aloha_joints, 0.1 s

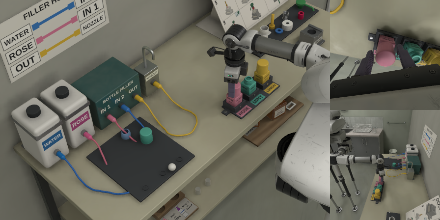R joints 94 101 -92 94 -79 87 166, 613 -391 91, 0 0 -100, 24 -97 0, 55. Torso joints 632. Base. Camera 32 884 1426, 40 -58 -72, -86 -51 -7
[1.634, 1.756, -1.612, 1.639, -1.386, 1.519, 2.899, 0.50, 0.632, 0.000, 0.000, 0.000]

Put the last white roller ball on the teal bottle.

[1.636, 1.799, -1.567, 1.631, -1.339, 1.565, 2.858, 0.34, 0.632, 0.000, 0.000, 0.000]
